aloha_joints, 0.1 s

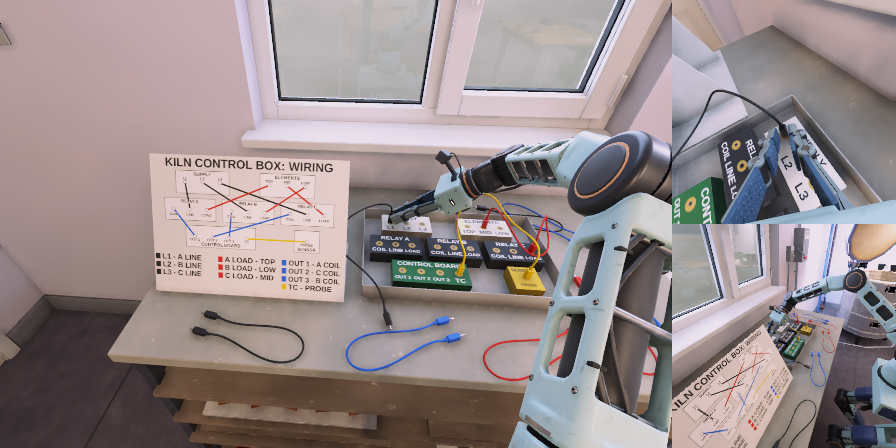R joints 29 53 24 71 35 60 -105, 688 33 71, 23 71 -67, 95 -31 1, 17. Torso joints 241. Base. Camera 5 142 588, 77 6 -63, 8 -100 0
[0.505, 0.929, 0.413, 1.245, 0.603, 1.040, -1.840, 0.12, 0.241, 0.000, 0.000, 0.000]

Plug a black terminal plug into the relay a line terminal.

[0.536, 0.903, 0.411, 1.240, 0.597, 1.086, -1.837, 0.12, 0.241, 0.000, 0.000, 0.000]
